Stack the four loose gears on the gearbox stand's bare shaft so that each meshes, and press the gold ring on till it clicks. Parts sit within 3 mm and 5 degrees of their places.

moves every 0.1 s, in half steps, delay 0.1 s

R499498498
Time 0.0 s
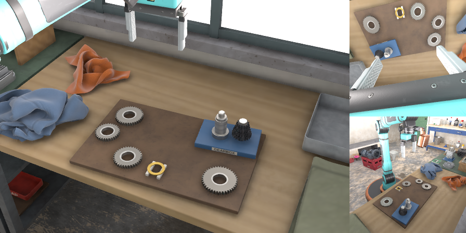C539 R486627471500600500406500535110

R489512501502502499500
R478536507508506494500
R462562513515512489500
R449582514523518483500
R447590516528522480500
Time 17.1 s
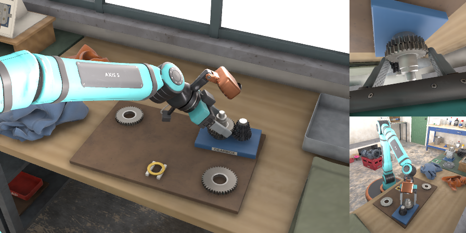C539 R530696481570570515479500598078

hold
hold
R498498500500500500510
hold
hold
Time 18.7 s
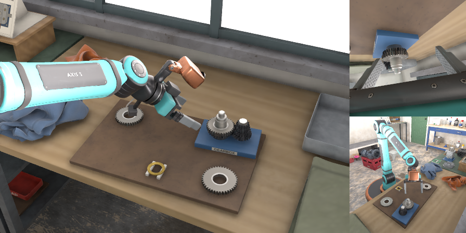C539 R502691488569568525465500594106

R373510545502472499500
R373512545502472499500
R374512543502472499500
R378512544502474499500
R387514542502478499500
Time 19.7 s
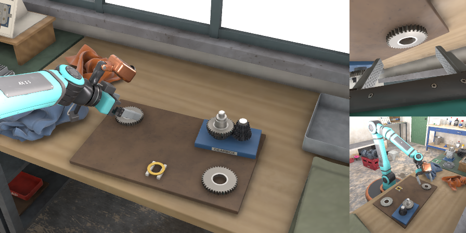C539 R461699505561565545440500580106

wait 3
R500498498
hold
R502500499
hold
R500498498
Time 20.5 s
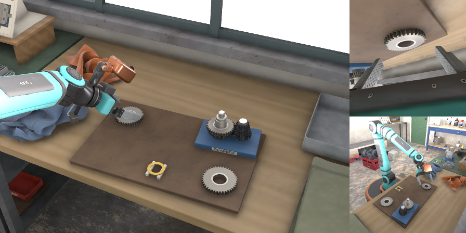C539 R461699505560566546440500580106

hold
hold
R505512503
R510526509500500498492
R512536509
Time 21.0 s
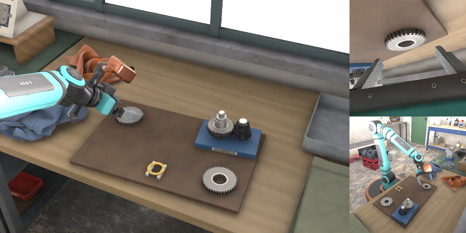C539 R462700505560566546440500580106

R508534508
R505526503
R502516500
hold
hold
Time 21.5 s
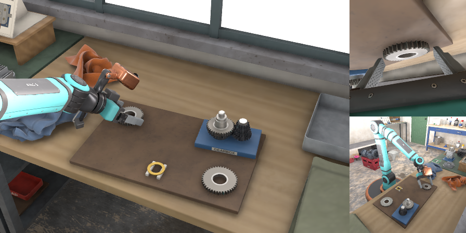C539 R463706507561565546440500580098

R500498500
R500498500500500500476
hold
hold
hold
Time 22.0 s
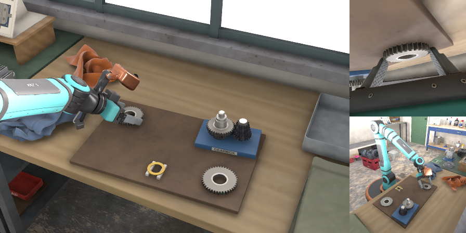C539 R463707507561565546440500580084

R500494498
R505474495
R516452492502502500500
R547434479502506500500
R579430466502512500500
R603434458500518500500
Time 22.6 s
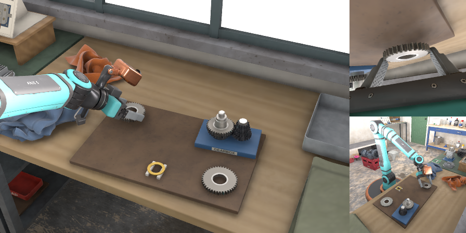C539 R468700505561565545441500581085

R614440454500524498500
R617442453500528498500
R619442451500530498500
R619442451499532498500
R619440451499532498500
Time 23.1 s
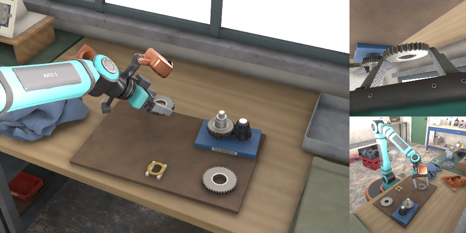C539 R492688496568566533456499590085

R619442451499532498500
R617446451500528498500
R617460451500524498500
R613478452500518498500
R596502460500512498500
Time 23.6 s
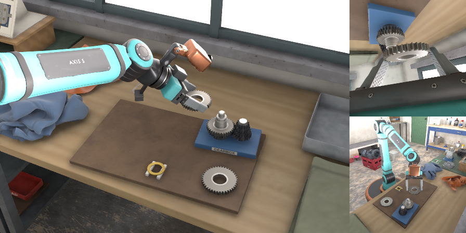C539 R518678486573566519475499597085

R573516471
R542518481
hold
hold
hold
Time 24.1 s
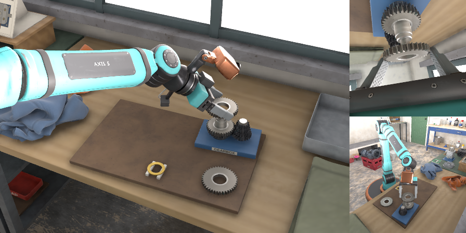C539 R530680481574565516479499598085

hold
hold
hold
R496496501
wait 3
R496508499
